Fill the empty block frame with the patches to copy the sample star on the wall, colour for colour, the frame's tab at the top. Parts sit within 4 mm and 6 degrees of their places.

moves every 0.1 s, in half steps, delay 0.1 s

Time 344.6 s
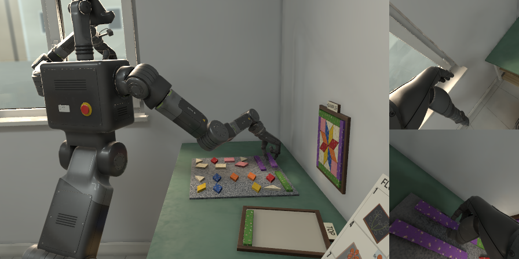C513 R581616594500600500600500492011t515527624i515563626m507544571r490541563l478539557e510571533 L390509649500600500461500408096t515512623i521394624m504394625r487393622l472396602e313501638

R477476361500540500500
R476480357500544500500
R475486360500544500500
R477488361498544501500
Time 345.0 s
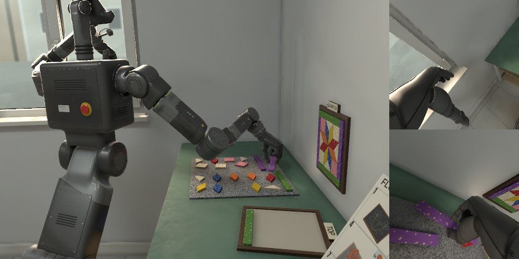C513 R577612569500600501594500466011t515527624i515563626m507544571r490541563l478539557e508574515 L390508649500600500461500408096t515512623i521394624m504394625r487393622l472396602e313501638

R475490360498544501500
R475492360498544501500e467504421
R474494358498544501500e462502425
R475494360498544501500e460502432
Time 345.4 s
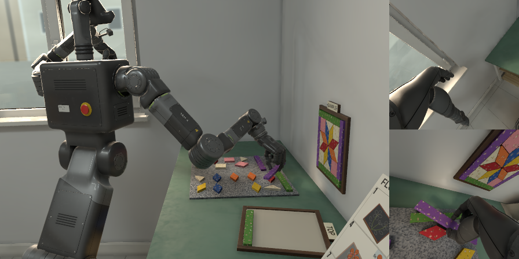C513 R573611542500600501581500441011t515527624i515563626m507544571r490541563l478539557e502576499 L390508649500600500461500408096t515512623i521394624m504394625r487393622l472396602e313501638

R475496360500544500500e455506439
R475498360498544501500e454506444
R474498358498544501500e454504450
R475498360498544501500e456502456
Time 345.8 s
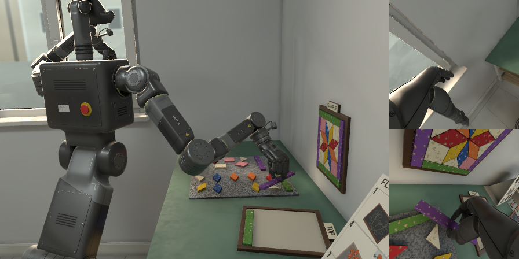C513 R568610515500600501560501420011t515527624i515563626m507544571r490541563l478539557e494576486 L390508649500600500461500408096t515512623i521394624m504394625r487393622l472396602e313501638

R477500361499544498500e459500459
R477502361497544500500
R474502361498544501500
R475502363498542501500
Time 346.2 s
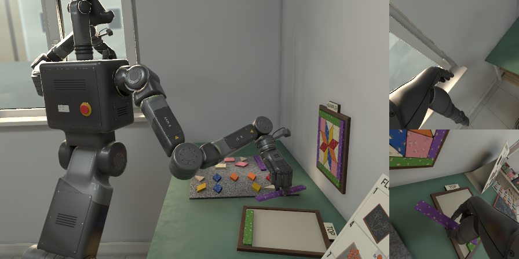C513 R564610487501600501535501406012t515527624i515563626m507544571r490541563l478539557e485576478 L390508649500600500461500408096t515512623i521394624m504394625r487393622l472396602e313501638

R476504364499542498500e476492471
R475508363497542500500e483488473
R475510363498544501500e488486476
R476512367498542501500e498484481
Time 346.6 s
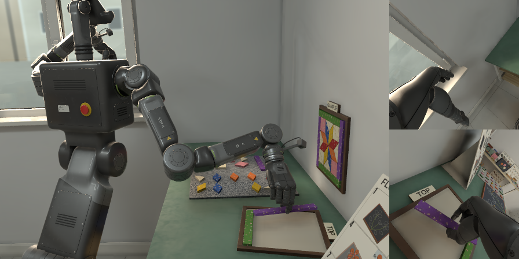C513 R559612460500600501507501400012t515527624i515563626m507544571r490541563l478539557e480575473 L390508649500600500461500408096t515512623i521394624m504394625r487393622l472396602e313501638

R481514386499536498500e503486485
R483516410499530498500e504488489
R488516438497522500500
R490514456497514500500
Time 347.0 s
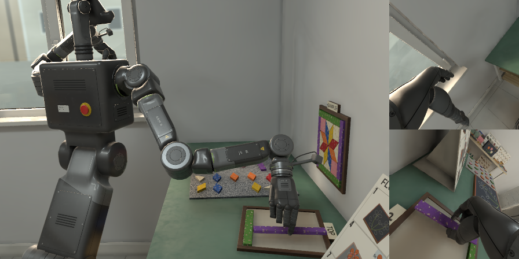C513 R555616438500600501482501402011t515527624i515563626m507544571r490541563l478539557e481572469 L390508649500600500461500408096t515512623i521394624m504394625r487393622l472396602e313501638

R497512477499508498500
R498510488
R500506497
hold
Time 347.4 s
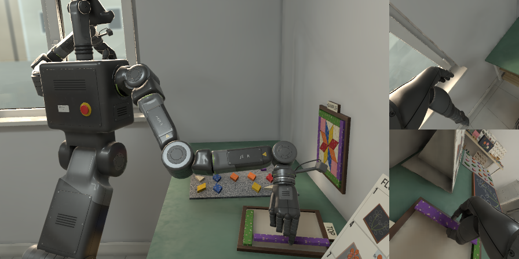C513 R555618434501600501478501402011t515527624i515563626m507544571r490541563l478539557e481572469 L390508649500600500461500408096t515512623i521394624m504394625r487393622l472396602e313501638

R500498503498500501500
hold
hold
R497498503
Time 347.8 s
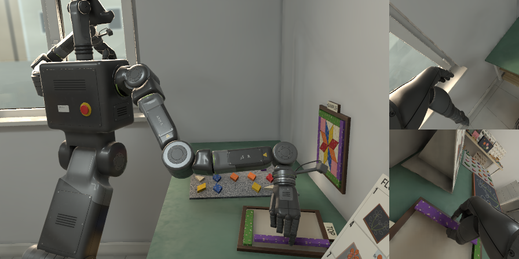C513 R555618434500600500478500402011t515527624i515563626m507544571r490541563l478539557e482572470 L390508649500600500461500408096t515512623i521394624m504394625r487393622l472396602e313501638

hold
R498500501
hold
R500498503
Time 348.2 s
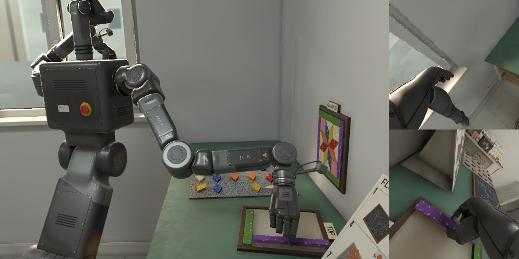C513 R555619434500600500478500402011t515527624i515563626m507544571r490541563l478539557e481572470 L390508649500600500461500408096t515512623i521394624m504394625r487393622l472396602e313501638

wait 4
R501496504
hold
hold
hold
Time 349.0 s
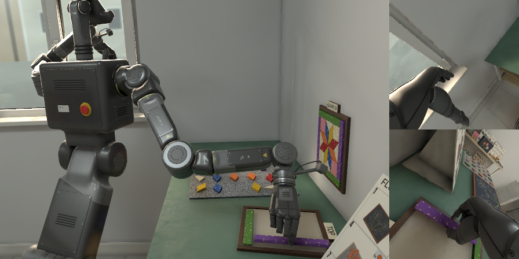C513 R555619434500600500478500402011t515527624i515563626m507544571r490541563l478539557e482572470 L390508649500600500461500408096t515512623i521394624m504394625r487393622l472396602e313501638

R496498501
R493500501
R493504501498502501500
R498506501
R500506503
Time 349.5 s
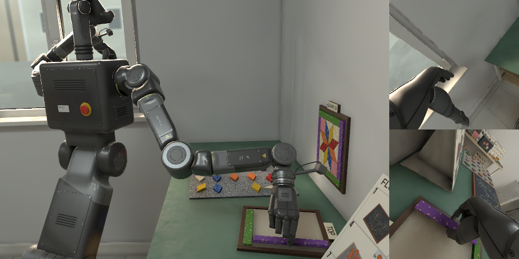C513 R554619434500600500478500402011t515527624i515563626m507544571r490541563l478539557e481572470 L390508649500600500461500408096t515512623i521394624m504394625r487393622l472396602e313501638

R500504503
R495500504
R494498502
hold
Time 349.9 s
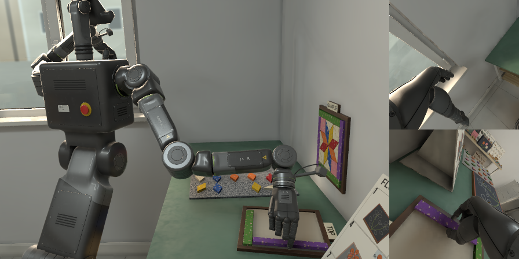C513 R554621434500600500478500403011t515527624i515563626m507544571r490541563l478539557e481573470 L390508649500600500461500408096t515512623i521394624m504394625r487393622l472396602e313501638

R497498503
hold
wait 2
Ri500498500l500500499
Rt500501500i500499500l500500499
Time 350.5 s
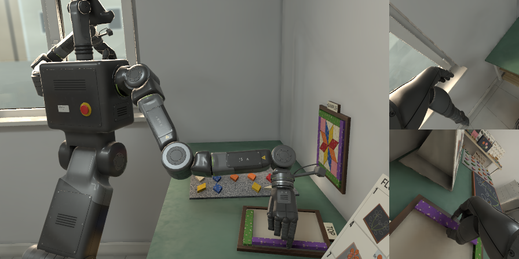C513 R554621434500600500478499403011t515527624i515563626m507544571r490541563l478539557e481573470 L390508649500600500461500408096t515512623i521394624m504394625r487393622l472396602e313501638

R498498501t500499500i500501500l500500501
Rt500498500l500500501
R498498494t500498500i500502500
R497498490t500497500i500503500
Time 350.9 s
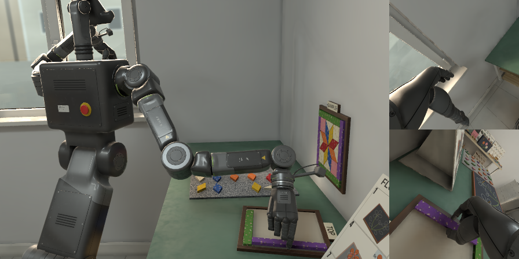C513 R554621434500600500478500403014t515525624i515564626m507544571r490541563l478539558e481573470 L390508649500600500461500408096t515512623i521394624m504394625r487393622l472396602e313501638

R496498485t500495500i500508500m500500501r500500501
R495496488t500492500i500510500m500500502r500500502l501500501
R495496491
R496496495m499500502r500500502l501500502
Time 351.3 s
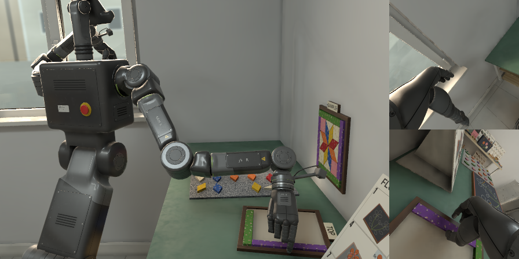C513 R553621431500600500478500403022t515520624i515571626m507544572r490540564l478539558e480572469 L390508649500600500461500408096t515512623i521394624m504394625r487393622l472396602e313501638

R499492498t501500500l500500501
R500486503500498500500t501502500
R503472513500496500500t500502500m500500501r500500501
R504460527500490500500
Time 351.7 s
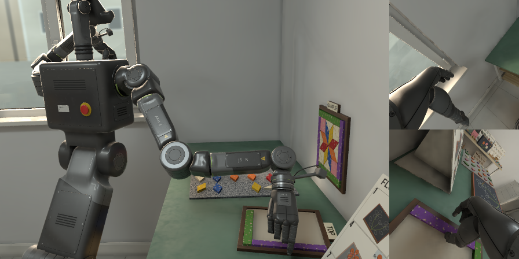C513 R553620431500600500478500402026t515518624i515575626m506544574r490540565l479539559e480572469 L390508649500600500461500408096t515512623i521394624m504394625r487393622l472396602e313501638

R515456563500472500500
R524462599500454500500e485504497
R530470625500444500500e487506500
R533476631500442500500e495504504
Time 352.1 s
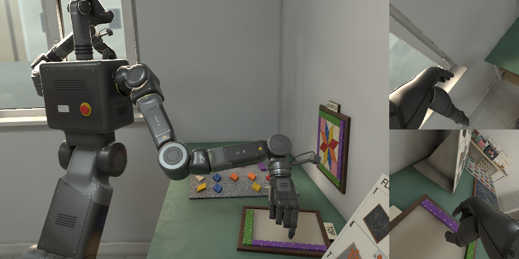C513 R556613441500600500494500400026t515519624i515575626m506543574r490540566l479539559e478573468 L390508649500600500461500408096t515512623i521394624m504394625r487393622l472396602e313501638

R533484631501442502500e504506507
R534488633501440502500e509504508
R533490631501440502500e515500509
R534490633502440499500e522498511
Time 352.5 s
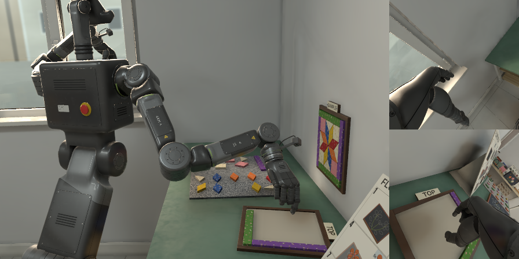C513 R563610469499600499538499407026t515519624i515575626m506543574r490540566l479539559e479573470 L390508649500600500461500408096t515512623i521394624m504394625r487393622l472396602e313501638

R534492633502442499500e527496511
R533496631503442500500e533494515
R533498631501440502500e538492518
R531500630500440500500e542490520
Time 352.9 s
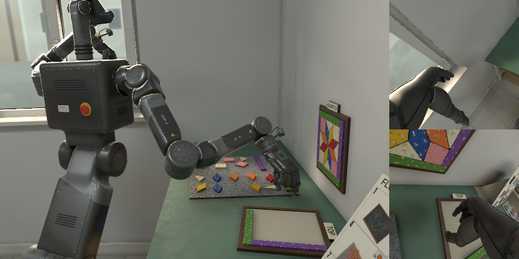C513 R568609491500600499567500426026t515519624i515575626m506543574r490540566l479539559e483573472 L390508649500600500461500408096t515512623i521394624m504394625r487393622l472396602e313501638

R533504631500440500500e545490523
R533504631502442499500e548488528
R533508631503442500500e551486533
R532512627503444500500
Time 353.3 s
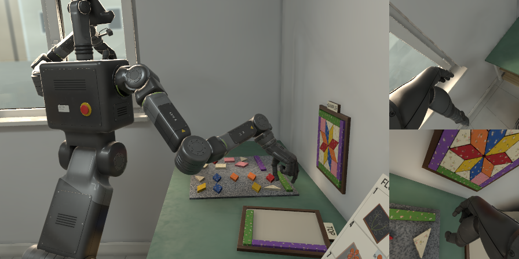C513 R575610516499600499591500458026t515519624i515575626m506543574r490540566l479539559e492570476 L390508649500600500461500408096t515512623i521394624m504394625r487393622l472396602e313501638

R528516609500450500500
R523518588502460499500
R517520561502472499500
R510520541502480499500
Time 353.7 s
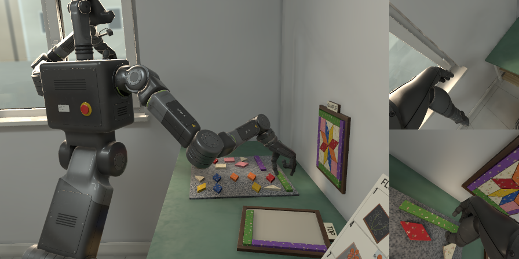C513 R580613538499600498600501490026t515519624i515575626m506543574r490540566l479539559e501568483 L390508649500600500461500408096t515512623i521394624m504394625r487393622l472396602e313501638

R505516525
R502512512502496499500
hold
hold
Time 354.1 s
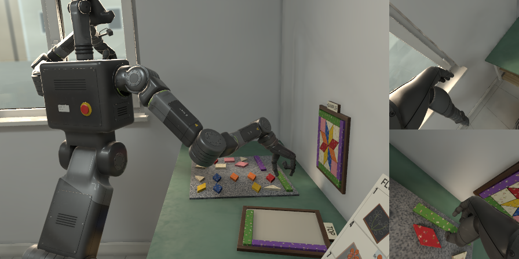C513 R582617544500600499600500499026t515519624i515575626m506543574r490540566l479539559e503569487 L390508649500600500461500408096t515512623i521394624m504394625r487393622l472396602e313501638

R497498500500500500500
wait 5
R499498498
hold
hold
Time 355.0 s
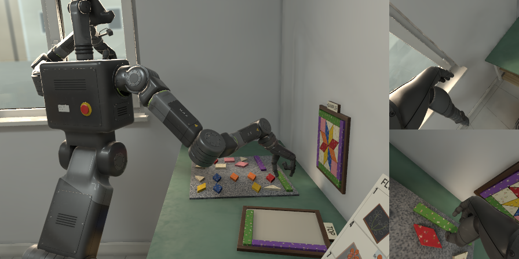C513 R582617543500600499600500499026t515519624i515575626m506543574r490540566l479539559e502569486 L390508649500600500461500408096t515512623i521394624m504394625r487393622l472396602e313501638

R498498501
hold
R498504504t500505500i500493499
R497512505
R495520507500502500500
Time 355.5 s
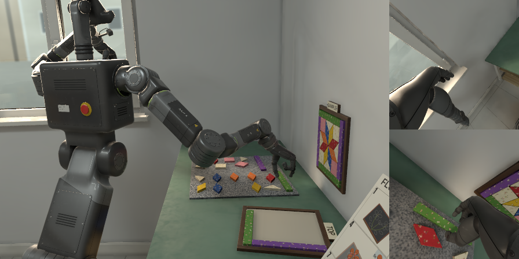C513 R582618544500600499600500499020t515522624i515570625m506543574r490540566l479539559e502569487 L390508649500600500461500408096t515512623i521394624m504394625r487393622l472396602e313501638

R495522504t500504500i500496500
R497516503t500504500i500496500
R498508501t500504500
Rt500504500i500496500
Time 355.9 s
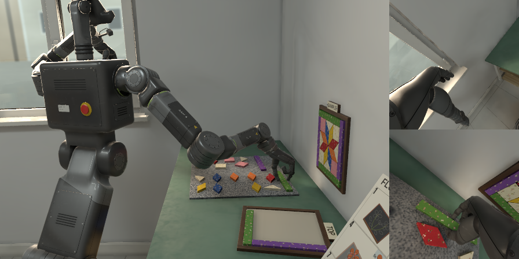C513 R581622544500600499600500499014t515526624i516566625m506543574r490540566l479539559e501571488 L390508649500600500461500408096t515512623i521394624m504394625r487393622l472396602e313501638

Rt500504500i500496500
Rt500505500i500496500
Rt500502499i500498499
Rt500502499m500500498r500500498l500500499
Rm500500497r500500497l500500498
hold
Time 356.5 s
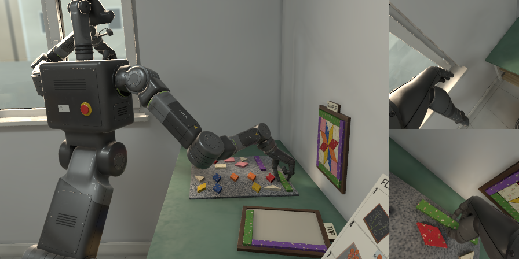C513 R581622544500600499600500499011t515528624i516564625m506544574r490540566l478539559e501571488 L390508649500600500461500408096t515512623i521394624m504394625r487393622l472396602e313501638

Rm500500498l501501498
R500494500
R500486500
R498472491e506486485
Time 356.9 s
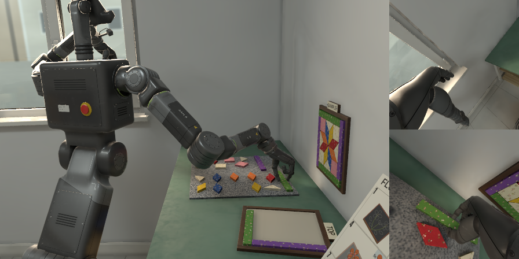C513 R581621544500600499600500499011t515528624i516564625m506544571r490540563l479540557e501571488 L390508649500600500461500408096t515512623i521394624m504394625r487393622l472396602e313501638

R497460474500502500500
R497456440500504500500
R496460400500506500500
R496468369500508500500
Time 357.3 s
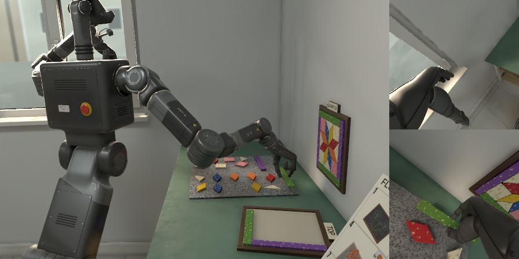C513 R581615537500600499600500497011t515528624i516564625m506544571r490540563l479540557e501568483 L390508649500600500461500408096t515512623i521394624m504394625r487393622l472396602e313501638

R496476356500510500500
R499484356500510500500
R497490355499510498500e447482442
R497494355497510500500e451478447
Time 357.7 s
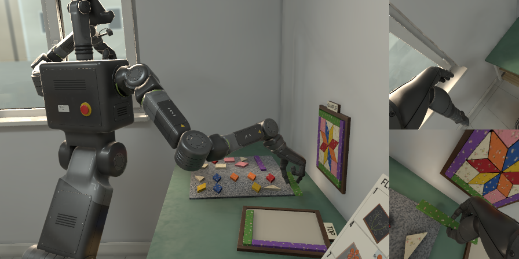C513 R581611506500600500600500490011t515528624i516564625m506544571r490540563l479540557e489564467 L390508649500600500461500408096t515512623i521394624m504394625r487393622l472396602e313501638

R496498356497510500500e455478454
R496504356500510500500
R496510356500510500500
R497514370500510500500
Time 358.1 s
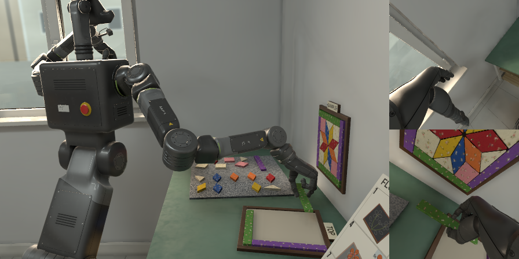C513 R580611480500600500599500484011t515528624i516564625m506544571r490540563l479540557e482561461 L390508649500600500461500408096t515512623i521394624m504394625r487393622l472396602e313501638

R498518393497508500500
R499522423499506498500
R498522447
R497520468500502500500
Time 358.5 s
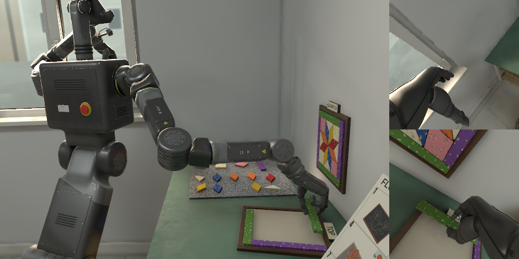C513 R580616461500600500598500480011t515528624i516564625m506544571r490540563l479540557e479560458 L390508649500600500461500408096t515512623i521394624m504394625r487393622l472396602e313501638

R499516486
R499512496497502500500
hold
hold
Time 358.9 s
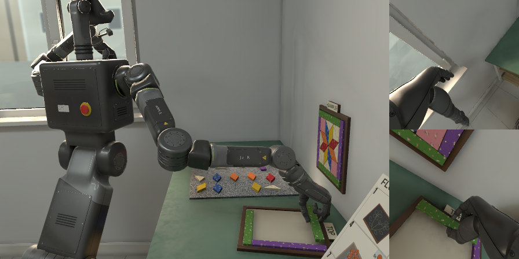C513 R580619457500600499598500479011t515528624i516564625m506544571r490540563l479540557e479560458 L390508649500600500461500408096t515512623i521394624m504394625r487393622l472396602e313501638

hold
hold
hold
R501496504
hold
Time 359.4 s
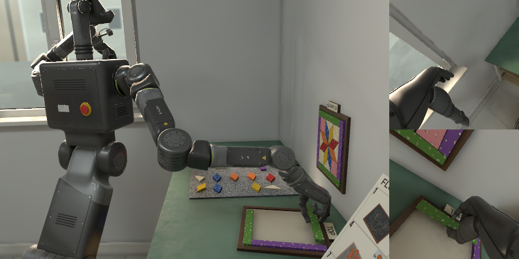C513 R580619457500600499598500479011t515528624i516564625m506544571r490540563l479540557e479560458 L390508649500600500461500408096t515512623i521394624m504394625r487393622l472396602e313501638

hold
hold
R498498501503498500500
R498500501
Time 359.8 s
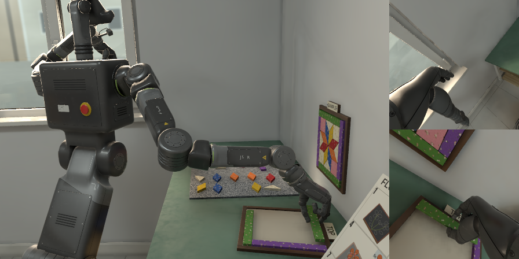C513 R580619457500600499598500479011t515528624i516564625m506544571r490540563l479540557e479560458 L390508649500600500461500408096t515512623i521394624m504394625r487393622l472396602e313501638

R500504500
R500508503
R500508503
R500506503
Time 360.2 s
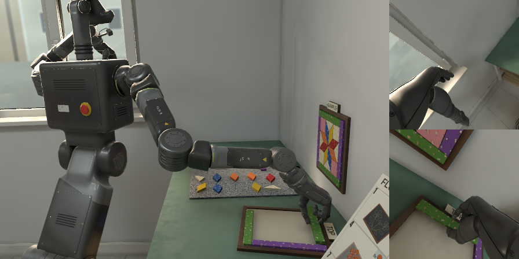C513 R580620457500600500598500479011t515528624i516564625m506544571r490540563l479540557e479560458 L390508649500600500461500408096t515512623i521394624m504394625r487393622l472396602e313501638

R499502498
R497498497
hold
hold
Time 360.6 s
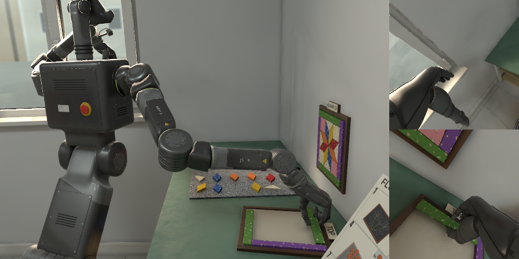C513 R580621457500600500598500479011t515528624i516564625m506544571r490540563l479540557e479561459 L390508649500600500461500408096t515512623i521394624m504394625r487393622l472396602e313501638

hold
hold
R501498502
hold
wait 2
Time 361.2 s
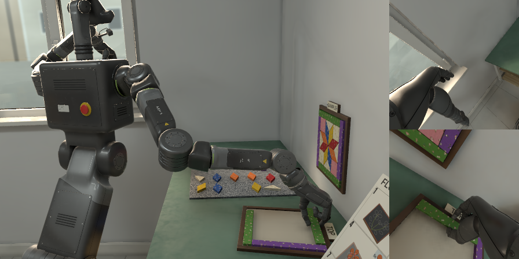C513 R581621456500600500598500479011t515528624i516564625m506544571r490540563l479540557e479561459 L390508649500600500461500408096t515512623i521394624m504394625r487393622l472396602e313501638

Ri500499500r500500499
R498498501t500501500r500500499
Rt500499500i500501500r500500501
R498498501500502500500t500498500i500501500r500500501
R506498501t500498500i500502500
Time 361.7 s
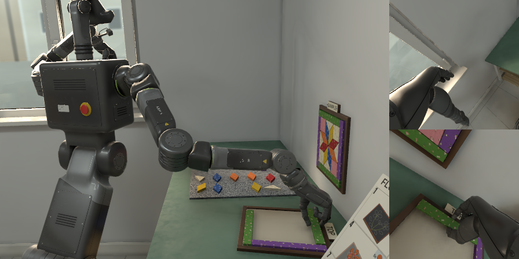C513 R581621456500600500598500479012t515527624i516565625m506544571r491540563l479540557e479561459 L390508649500600500461500408096t515512623i521394624m504394625r487393622l472396602e313501638

R513498500t500497500i500503500
R517498499t500493500i500508500m500500501r500500501l500500501
R517496499m500500502r500500502l500500502
R513496500t500494500i499506500
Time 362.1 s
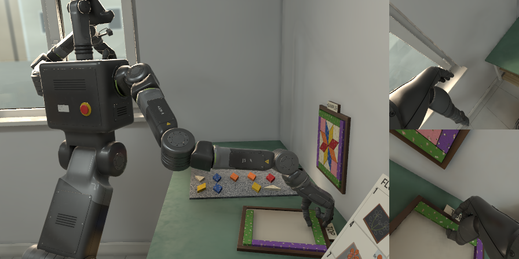C513 R582622456500600500598500478018t515523624i516569625m506544571r491540564l479540557e481561460 L390508649500600500461500408096t515512623i521394624m504394625r487393622l472396602e313501638

R507496499499500498500m500500502
R503492503m500500502l500499501
R501484504r499500501
R495472512
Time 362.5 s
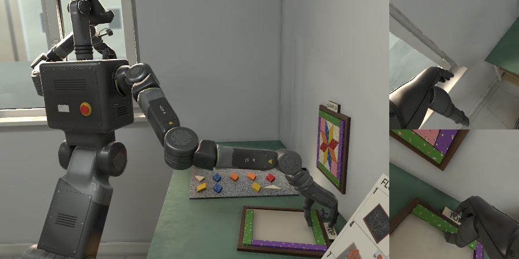C513 R584621456500600500598500479027t515517624i515575625m506543574r491540565l479539559e483560460 L390508649500600500461500408096t515512623i521394624m504394625r487393622l472396602e313501638

R486460527t500502500
R470458564500498500500
R456460598500496500500e466506487
R451468623500494500500
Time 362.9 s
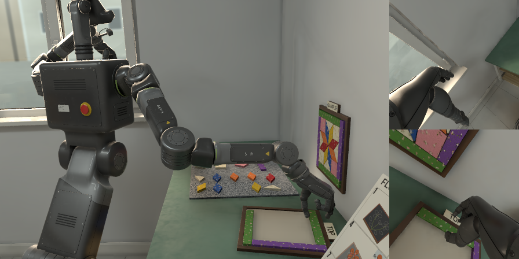C513 R582615461500600500598500479026t515518624i515575625m506543574r490540566l479539559e480560458 L390508649500600500461500408096t515512623i521394624m504394625r487393622l472396602e313501638

R454474630
R464482636501496502500
R469484639501494502500
R475486640501492502500
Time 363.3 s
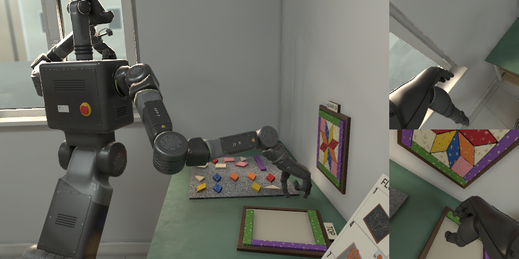C513 R573610488501600500598499482025t515519624i515575625m506543574r490540566l479539559e477565460 L390508649500600500461500408096t515512623i521394624m504394625r487393622l472396602e313501638

R480488640e541514534
R488490639500494500500
R490490640498494501500
R495492639498494501500
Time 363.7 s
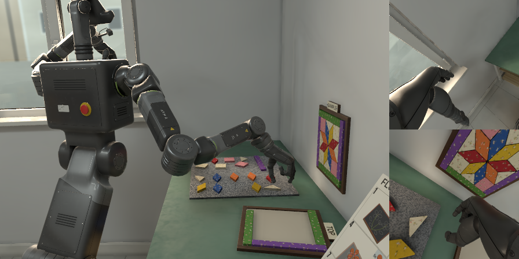C513 R569608515501600500599499486025t515519624i515575625m506543574r490540566l479539559e486568468 L390508649500600500461500408096t515512623i521394624m504394625r487393622l472396602e313501638

R498492639500494500500
R500496639500494500500e570506572
R500498639501494502500e569502581
R502498638501494502500
